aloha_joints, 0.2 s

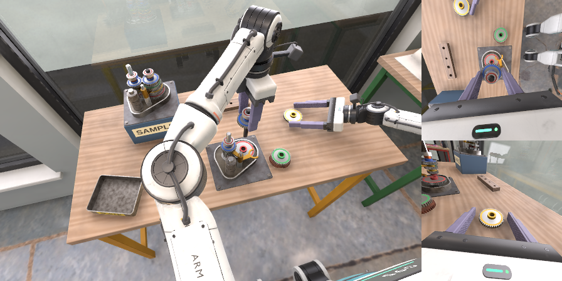R joints 70 51 -97 69 -4 30 -103, 657 -207 19, 57 73 -37, 79 -61 0, 93. L joints 104 7 -85 55 98 -103 142, 554 49 209, 0 -1 -100, -100 -4 0, 56. Torso joints 310. Base. Camera 198 235 684, 55 -12 -83, -27 -96 -5
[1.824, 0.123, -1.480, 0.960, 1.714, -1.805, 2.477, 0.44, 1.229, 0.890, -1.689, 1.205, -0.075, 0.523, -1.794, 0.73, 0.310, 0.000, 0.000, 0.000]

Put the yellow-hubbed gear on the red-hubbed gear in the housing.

[1.826, 0.123, -1.479, 0.961, 1.715, -1.806, 2.477, 0.36, 1.223, 0.884, -1.686, 1.199, -0.074, 0.522, -1.798, 0.42, 0.310, 0.000, 0.000, 0.000]
